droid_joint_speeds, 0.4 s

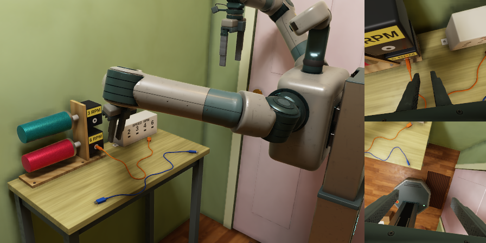R joints 132 37 -89 115 -49 98 -98, 416 -148 402, 0 0 -100, 0 -100 0, 128. L joints 107 40 -115 98 87 -62 48, 710 237 106, 31 -5 -95, -18 -98 0, 27. Torso joints 676. Base. Camera -209 1155 712, 50 -77 -38, -83 -56 4

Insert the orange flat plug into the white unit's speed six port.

[0.00, 0.00, 0.00, 0.01, 0.00, 0.00, 0.00, 0.00, -0.03, -0.36, 0.09, -0.11, 0.16, 0.00, -0.31, 0.79, 0.002, 0.000, 0.000, 0.000]
